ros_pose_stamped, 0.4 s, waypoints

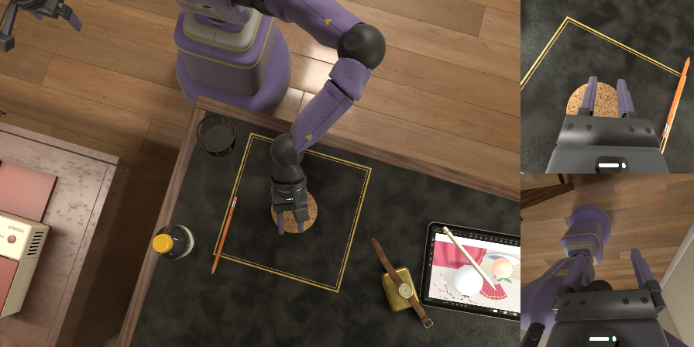R 290 -213 171, 0 0 -100, 0 -100 0, 68. L 536 331 42, 74 29 -60, 36 -93 -1, 29. Camera 559 273 961, -12 -4 -99, -29 96 0
right_pose: {position: {x: 0.2899, y: -0.2127, z: 0.1711}, orientation: {x: 1.000, y: 0.000, z: -0.001, w: 0.001}}
right_gripper: {position: 0.0680}
left_pose: {position: {x: 0.5361, y: 0.3314, z: 0.0419}, orientation: {x: -0.880, y: -0.162, z: -0.437, w: 0.087}}
left_gripper: {position: 0.0293}

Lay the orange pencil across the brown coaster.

right_pose: {position: {x: 0.2899, y: -0.2134, z: 0.1710}, orientation: {x: 1.000, y: 0.000, z: -0.001, w: 0.000}}
left_pose: {position: {x: 0.5488, y: 0.2610, z: 0.0676}, orientation: {x: -0.931, y: -0.070, z: -0.357, w: 0.044}}
left_gripper: {position: 0.0290}
